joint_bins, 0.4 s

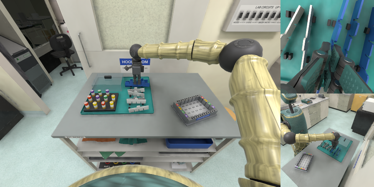R joints 109 8 71 81 111 78 -29, 782 163 79, 0 0 -100, 99 11 0, 2. Torso joints 557. Head 11 42. Camera 134 16 553, 73 14 -66, 19 -98 0

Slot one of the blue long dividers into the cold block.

141 158 129 161 127 134 113 0 128 128 128
